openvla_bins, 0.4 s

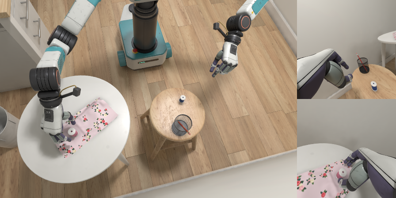R -292 117 710, 14 43 89, -20 89 -40, 48, tips 15 16 122, 24 79 123, 6 79 123, -8 31 78, -18 32 70. L 286 -118 845, -43 64 64, -7 -72 69, 5, tips 15 -31 122, 16 -64 123, 7 -36 87, -8 -32 79, -18 -32 70. Camera 1387, 3 -40 -92

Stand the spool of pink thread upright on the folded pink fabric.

131 84 87 128 128 128 133 128 128 128 128 128 128 128 128 128 128 128 128 128 128 128 128 128 128 128 128 128 13 128 128 128 128 128 128 128 128 128 128 128 128 128 128 128
